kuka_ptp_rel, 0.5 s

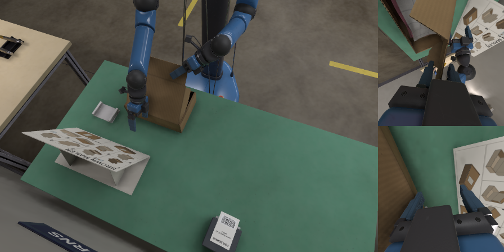R joints -14 43 33 -7 -54 -72, 721 -77 905, 39 -1 -92, 92 -2 39, 92. L joints -3 1 111 45 -79 81, 523 39 1061, 41 -71 -57, 81 -1 59, 36. Torso joints 802. Base. Camera 1056 360 1850, -38 -20 -90, -37 93 -5

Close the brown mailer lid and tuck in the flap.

R: PTP_REL {A1 -0.01, A2 -0.07, A3 0.15, A4 0.00, A5 -0.08, A6 0.00}
L: GRIP(0.5)
